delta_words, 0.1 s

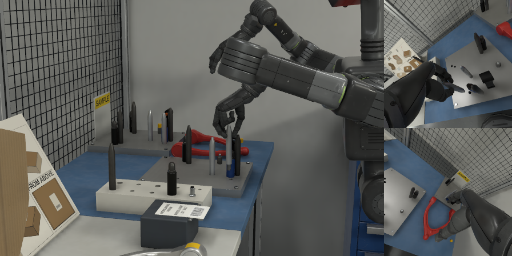R 128 248 1895, 0 100 0, -97 0 23, 96, tips 15 -12 123, 21 106 124, 4 106 125, -13 107 122, -28 104 102. L 110 393 1602, 0 100 0, 100 0 -7, 10, tips 15 -34 124, 24 -58 125, 7 -59 126, -10 -42 56, -22 -42 51. Base. Camera 562, 0 23 97, 100 0 0

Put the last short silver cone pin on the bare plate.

R left 1 near 1t500500500 L right 8 down 14 away 6 ccw 1 close 10t501485495i498507498m499508496r500500500l500500500 B500500500
